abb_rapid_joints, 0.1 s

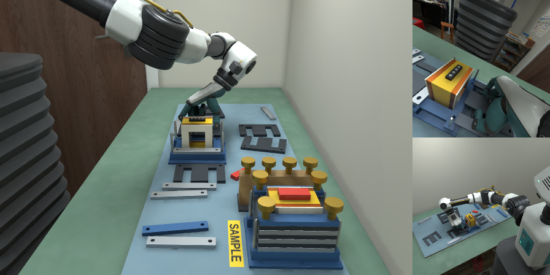R joints -1 61 78 94 -108 -103, 227 -510 40, -27 -1 -96, -17 98 4, 20, tips 17 24 107, 17 72 109, 6 45 63, -11 43 56, -22 42 51. Torso joints 385. Base. Camera -585 -696 398, 89 19 -41, 20 -98 -1
MoveAbsJ [-1.5,60.8,77.5,94.2,-107.7,-103.1], vmax, fine, tool0;
g_MoveTo 19.6;
Set_thumb [17.1,23.7,106.8];
Set_index [16.5,71.5,108.8];
Set_middle [6.3,45.0,62.5];
Set_ring [-10.6,42.7,56.3];
Set_little [-22.2,42.1,51.1];
Set_torso [385.2];
Set_base [0.0,0.0,0.0];

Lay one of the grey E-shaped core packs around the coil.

MoveAbsJ [-0.9,60.5,77.1,93.9,-108.6,-102.9], vmax, fine, tool0;
g_MoveTo 5.1;
Set_thumb [18.7,42.2,98.1];
Set_index [19.8,54.2,100.3];
Set_middle [6.3,45.0,62.4];
Set_ring [-10.8,42.8,56.1];
Set_little [-21.8,42.1,51.0];
Set_base [-0.1,-0.1,0.0];
